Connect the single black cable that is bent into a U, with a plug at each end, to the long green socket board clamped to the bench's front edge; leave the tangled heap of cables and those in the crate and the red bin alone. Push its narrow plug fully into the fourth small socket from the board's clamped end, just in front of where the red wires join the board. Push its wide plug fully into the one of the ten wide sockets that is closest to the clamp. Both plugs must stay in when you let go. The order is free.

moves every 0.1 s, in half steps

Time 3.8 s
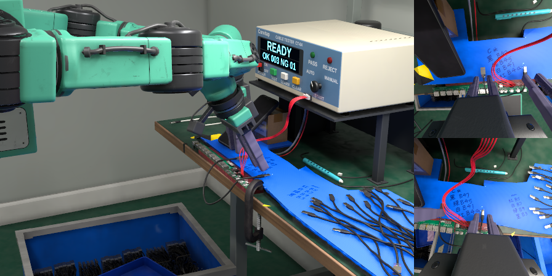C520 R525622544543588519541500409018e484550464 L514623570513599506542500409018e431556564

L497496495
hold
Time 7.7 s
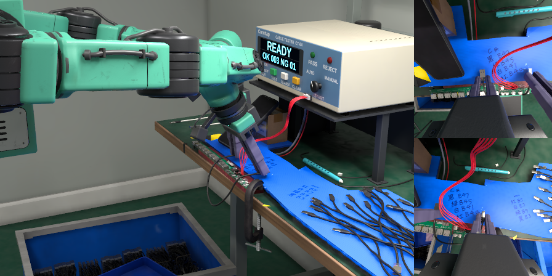C520 R526625544542588520542500409008e482552465 L513626570513599506541500409011e432557564

R492486493 L487486498500502500500
R484488493 L486484499
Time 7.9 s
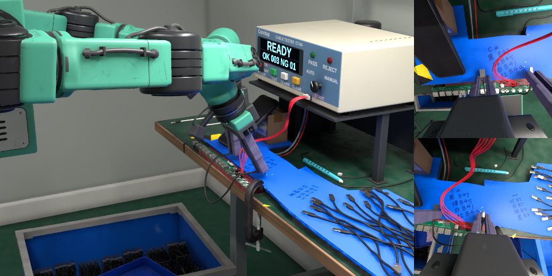C520 R525624544543588520542500409008e483551464 L512624570513599506541500409011e430557565

R482488492 L483484498
R480488488 L480486497
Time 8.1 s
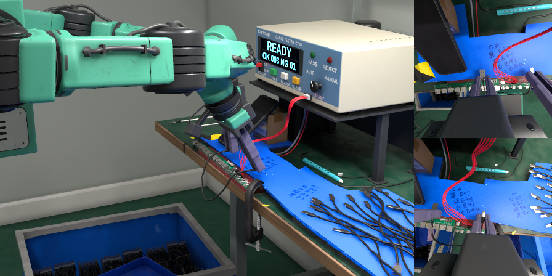C520 R523623543543588520542500409008e484550463 L510623570513599506541500409011e429557566

R475490489 L477488497
R474490487498502501500 L475490496
